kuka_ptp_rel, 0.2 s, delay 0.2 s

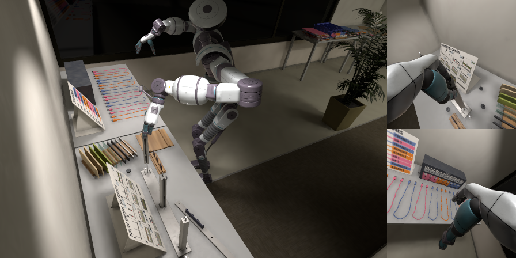R joints 21 86 9 132 -113 71 -136, 562 -407 351, 0 0 -100, 100 0 0, 119, tips 21 -14 152, 30 130 154, 6 130 155. L joints 82 109 -65 130 55 -86 124, 452 662 337, 26 2 -96, 3 -100 -1, 9, tips 21 -38 153, 23 -79 155, 9 -56 78. Torso joints 480. Base. Camera 309 1618 1150, -9 -77 -63, -100 5 8

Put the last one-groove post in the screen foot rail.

R: PTP_REL {A1 -0.02, A2 -0.07, A3 0.06, A4 0.01, A5 -0.01, A6 0.07, A7 -0.04}
L: PTP_REL {A1 -1.04, A2 -3.06, A3 -0.51, A4 -1.43, A5 0.36, A6 -4.78, A7 7.48}
L: GRIP(0.0)
